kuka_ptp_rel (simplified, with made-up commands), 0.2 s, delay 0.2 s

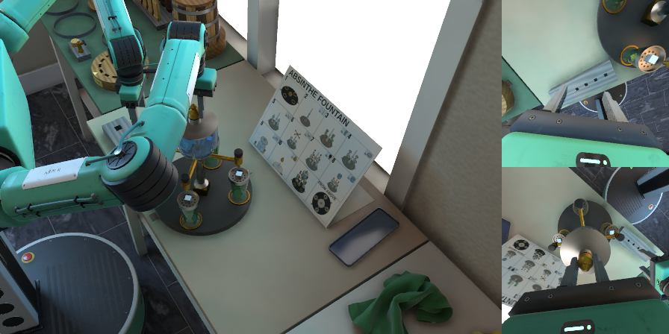R joints 122 31 -103 101 -63 90 6, 541 -112 326, 0 0 -100, -86 50 0, 28. L joints 118 32 -114 126 105 -69 64, 424 97 171, 0 0 -100, -39 -92 0, 70. Torso joints 587. Base. Camera 361 -1007 1174, 23 61 -76, 94 -33 1

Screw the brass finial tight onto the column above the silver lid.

R: PTP_REL {A1 2.57, A2 -0.58, A3 -3.45, A4 0.02, A5 2.11, A6 -2.21, A7 22.21}
R: GRIP(19.5)
